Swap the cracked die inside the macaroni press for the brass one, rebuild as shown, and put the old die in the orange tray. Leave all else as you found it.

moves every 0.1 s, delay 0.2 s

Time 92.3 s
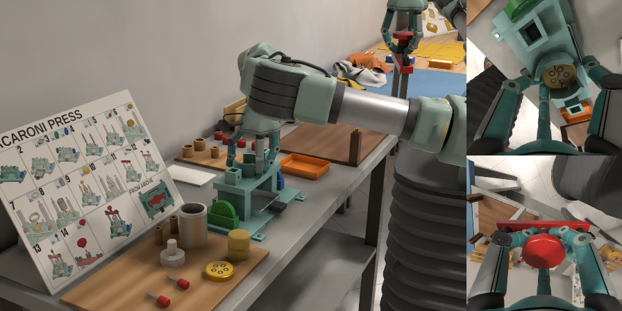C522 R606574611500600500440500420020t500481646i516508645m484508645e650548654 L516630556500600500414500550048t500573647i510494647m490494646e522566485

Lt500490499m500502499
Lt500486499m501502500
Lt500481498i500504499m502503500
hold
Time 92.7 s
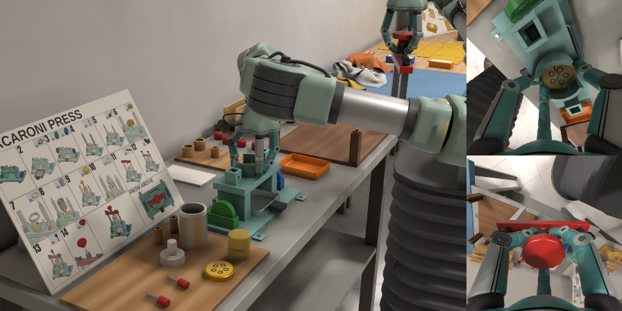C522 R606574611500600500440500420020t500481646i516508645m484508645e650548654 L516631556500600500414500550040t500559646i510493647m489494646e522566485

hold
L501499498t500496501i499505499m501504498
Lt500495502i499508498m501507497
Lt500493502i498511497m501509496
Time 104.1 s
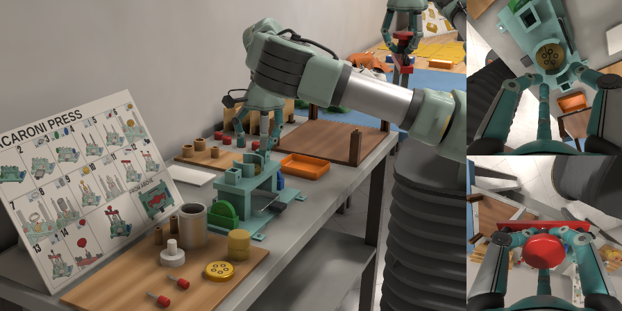C522 R606574611500600500440500420020t500481646i516508645m484508645e650548654 L519619560500600500413500550035t500554647i510495646m490494646e525558489

L500496487
L499502484
L499509485
L500510490
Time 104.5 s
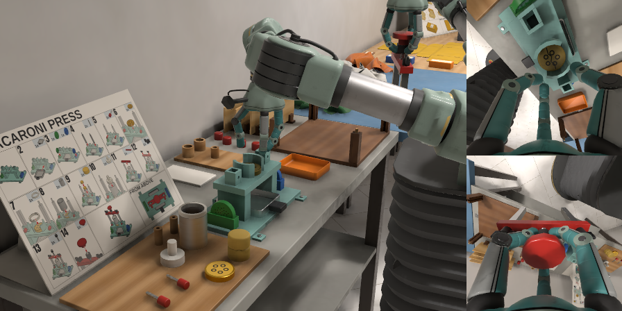C522 R606574611500600500440500420020t500481646i516508645m484508645e650548654 L518619558500600500413500550035t500554646i510495646m490494646e524557487

hold
hold
L501499499
hold
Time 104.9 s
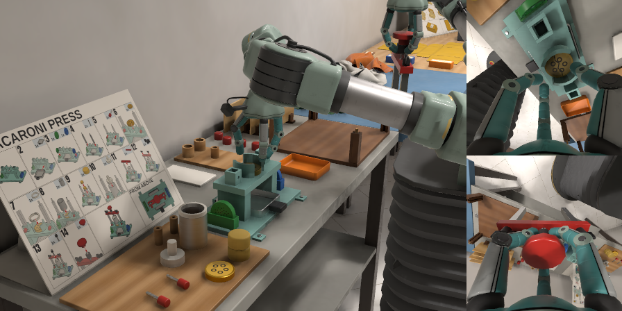C522 R606574611500600500440500420020t500481646i516508645m484508645e650548654 L518622555500600500413500550035t500554646i510495646m490494646e523559484

hold
Lt500511500
Lt500514500
Lt500513500
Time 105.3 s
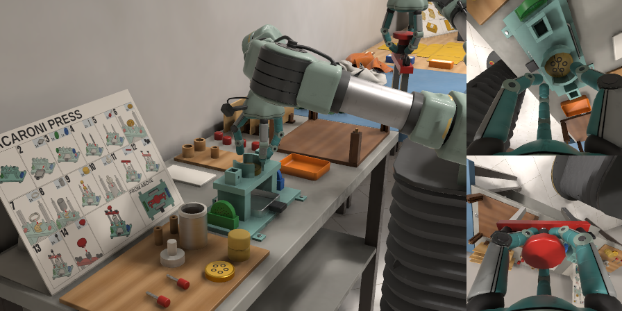C522 R606574611500600500440500420020t500481646i516508645m484508645e650548654 L518622555500600500413500550036t500555646i510495646m490494646e523559484

Lt500510500
hold
hold
Rt501537473i461473458m536475464
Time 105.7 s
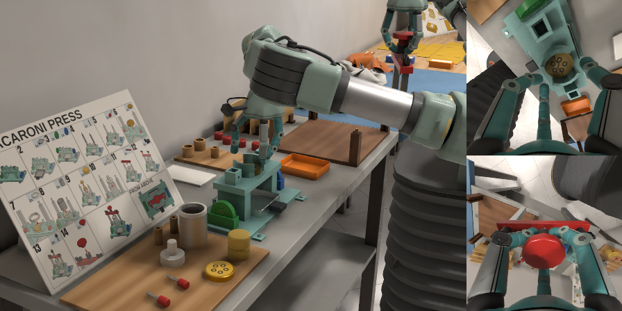C522 R606574611500600500440500420020t500481646i516508645m484508645e650548654 L518622555500600500413500550047t500571647i510495646m490494646e523559484

Rt501537473
Rt501537473
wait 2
L501509498
L501519498e497512502
L501524498
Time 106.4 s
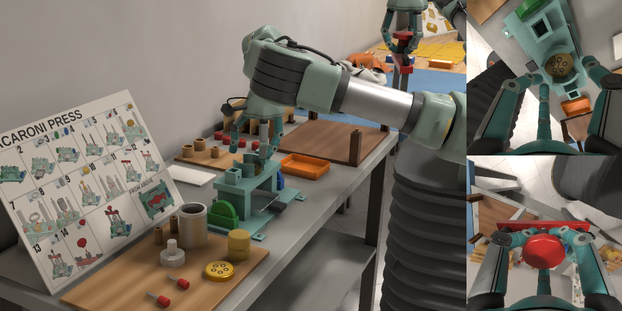C522 R606574611500600500440500420020t500481646i516508645m484508645e650548654 L518622555500600500413500550048t500573647i510495646m490494646e523559484

L500521499
L497513500
L495505502
hold
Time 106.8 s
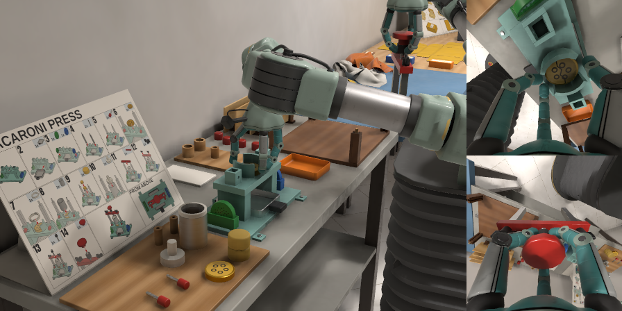C522 R606574611500600500440500420020t500481646i516508645m484508645e650548654 L518629555500600500413500550048t500573647i510495646m490494646e522563484

L498499500i501499501m499500501
Li502499501
Lm498500501
Li503500501
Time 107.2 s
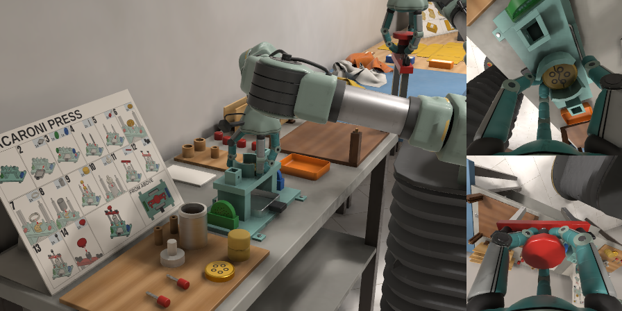C522 R606574611500600500440500420020t500481646i516508645m484508645e650548654 L517631556500600500413500550048t500573647i510494647m490494646e522565485

Lt500490501m497501501
Lt500477500i503501501
Lm497502501
Li501502500
Lt500484498
Lt500478497i500503500m498504500
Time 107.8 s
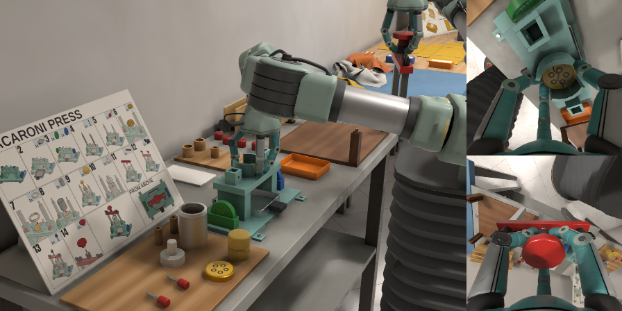C522 R606574611500600500440500420020t500481646i516508645m484508645e650548654 L516631556500600500413500550040t500559647i511494647m490493647e522565485

Lt500472495i499505499m498505499
Rt501537473
Lt500494501i499503499m501504499
Lt500492502i499507498m502508498
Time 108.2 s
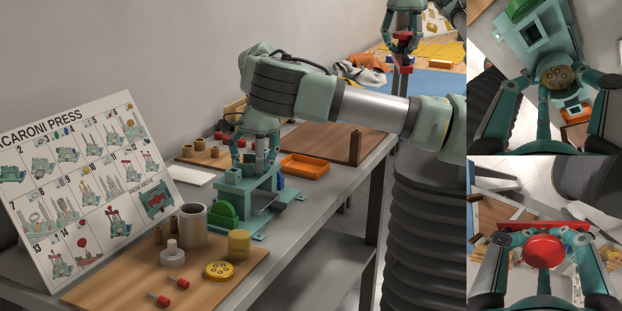C522 R606574611500600500440500420020t500481646i516508645m484508645e650548654 L516630556500600500413500550039t500555646i511491648m489491647e522565485

Lt500488502i499510497m504511497
Lt500481501i498511496m504513496
Lt500475499i497512496m505513496
Lt500470496m505514496
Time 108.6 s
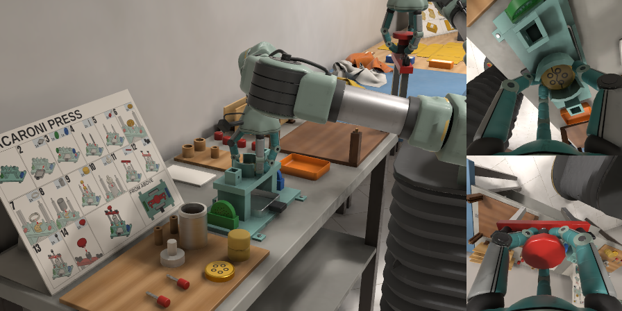C522 R606574611500600500440500420020t500481646i516508645m484508645e650548654 L516631556500600500413500550040t500557647i511493647m489493647e522565485

hold
L501498498
L501496498t500490497i498502499m500502498
L501496498t500486496i497503498m499504497
L501496498t500481494i496504497m500505495
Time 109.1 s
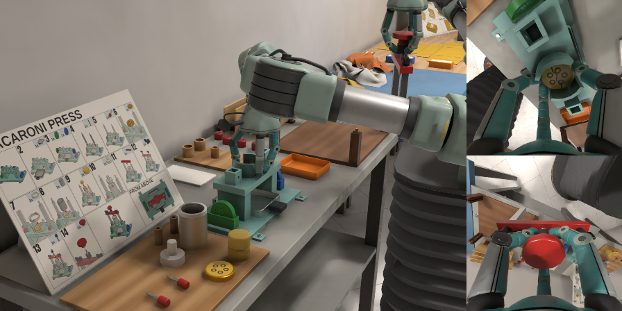C522 R606574611500600500440500420020t500481646i516508645m484508645e650548654 L516630556500600500413500550039t500556648i511493647m490493648e522565485

Lt500477495i495507497m501508495
Lt500473495i495510496m503511495
Lt500470497i495513495m505515496
hold
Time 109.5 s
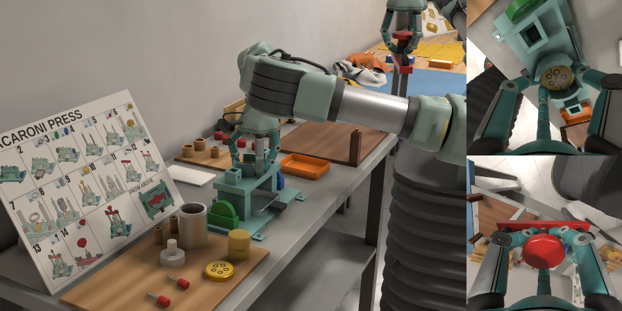C522 R606574611500600500440500420020t500481646i516508645m484508645e650548654 L516630556500600500413500550040t500554644i510491647m487491646e522565485

L501496499
L499497499t500495502i500506499m504506500
L498495499t500492502i499509497m506509498
L499493499t500489502i499512496m508512497
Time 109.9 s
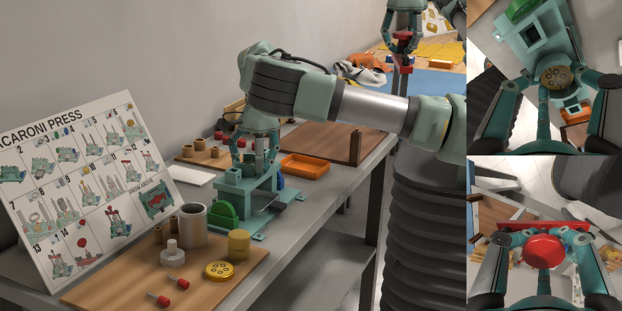C522 R606574611500600500440500420020t500481646i516508645m484508645e650548654 L516630556500600500413500550040t500553646i511490648m488491647e522565485

Rt501537473 L500492499t500483501i497514495m509514495
Rt501537473 L500492499t500479498i495515494m509516493
Rt501537473 L499493498t500474494i492515492m508517490
Rt501537473 L499495498
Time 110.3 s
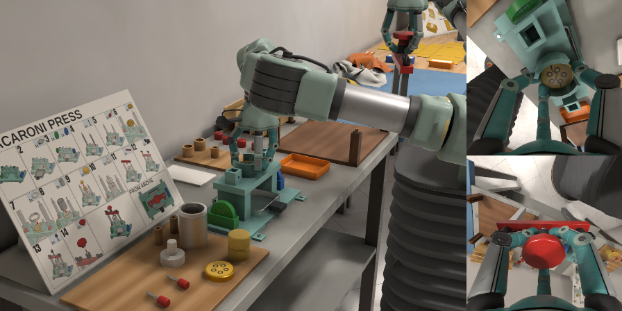C522 R606574611500600500440500420020t500481646i516508645m484508645e650548654 L516628556500600500413500550039t500556649i513493648m490492649e522564486

Rt501537473
Rt501537473 Lt500492499i496502498m499503498
Rt501537473 Lt500487499i494503498m499505498
Rt501537473 Lt500483499i492504497m499507497
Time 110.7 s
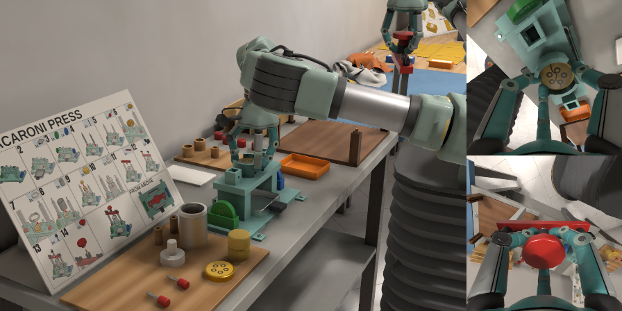C522 R606574611500600500440500420020t500481646i516508645m484508645e650548654 L515628556500600500413500550039t500555646i512493647m490492647e522563486

Rt501537473 L502497498t500479499i492508497m502510496
Rt501537473 L503495498t500477498i493512496m506514495
Rt501537473 L503493499t500475497i495516494m510517493
Rt501537473 L502490499
